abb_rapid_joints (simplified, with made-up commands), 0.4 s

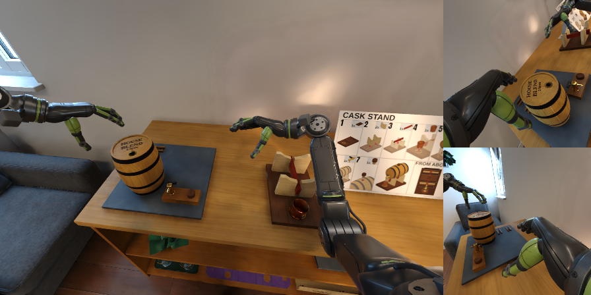R joints 31 24 7 96 81 -82 0, 522 -188 207, -3 76 -65, 87 35 36, 96, tips 15 -12 123, 21 105 124, 4 106 125, -12 107 122, -28 103 103. L joints 70 41 -37 67 98 -80 -37, 600 237 251, 7 -30 -95, -54 79 -29, 96, tips 15 11 122, 21 -103 125, 4 -105 125, -13 -107 121, -28 -104 102. Torso joints 434. Base. Head -13 41. Camera 106 -19 571, 73 -17 -66, -23 -97 0
T_ROB_R: MoveAbsJ [31.3,24.3,7.1,95.9,81.5,-82.4,0.2], v10, fine, tool0;
T_ROB_R: g_MoveTo 96.0;
T_ROB_R: Set_thumb [14.7,-12.4,122.6];
T_ROB_R: Set_index [20.9,105.4,124.2];
T_ROB_R: Set_middle [4.1,105.9,125.0];
T_ROB_R: Set_ring [-12.4,107.0,121.7];
T_ROB_R: Set_little [-28.1,103.2,102.9];
T_ROB_L: MoveAbsJ [69.6,41.2,-37.1,67.3,97.7,-79.6,-37.2], v10, fine, tool0;
T_ROB_L: g_MoveTo 96.0;
T_ROB_L: Set_thumb [15.0,11.2,122.3];
T_ROB_L: Set_index [20.7,-102.9,124.9];
T_ROB_L: Set_middle [4.0,-104.9,125.2];
T_ROB_L: Set_ring [-12.5,-107.4,121.3];
T_ROB_L: Set_little [-28.2,-104.5,102.2];
Set_torso [433.9];
Set_base [0.0,0.0,0.0];
Set_head [-13.0,41.2];

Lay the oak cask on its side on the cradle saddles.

T_ROB_R: MoveAbsJ [33.7,15.6,-1.6,88.8,75.8,-77.3,3.0], v300, fine, tool0;
T_ROB_R: Set_thumb [14.8,-12.5,122.5];
T_ROB_R: Set_middle [4.2,106.1,125.0];
T_ROB_R: Set_ring [-12.3,106.7,121.7];
T_ROB_R: Set_little [-28.2,104.9,102.6];
T_ROB_L: MoveAbsJ [66.4,43.5,-35.5,62.8,102.5,-76.2,-28.9], v80, fine, tool0;
T_ROB_L: Set_thumb [15.1,12.7,122.7];
T_ROB_L: Set_index [20.6,-105.7,124.3];
T_ROB_L: Set_middle [4.0,-106.4,125.3];
T_ROB_L: Set_ring [-12.6,-107.5,121.2];
T_ROB_L: Set_little [-28.2,-104.5,102.4];
Set_base [0.1,0.1,0.0];
